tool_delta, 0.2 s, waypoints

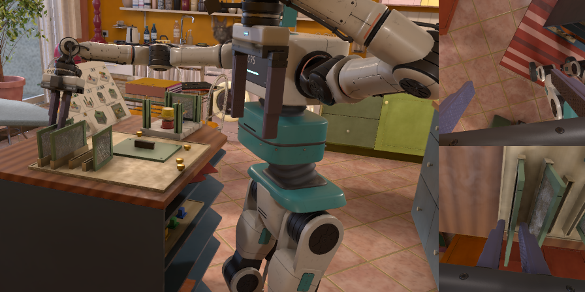R -505 382 1249, -10 94 -33, 96 0 -28, 23. L 69 185 706, 0 100 0, -35 0 94, 128. Base. Camera 1356, 2 32 95, 100 -5 0

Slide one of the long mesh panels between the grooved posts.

R500500500500500500477 L501500500 B500500500
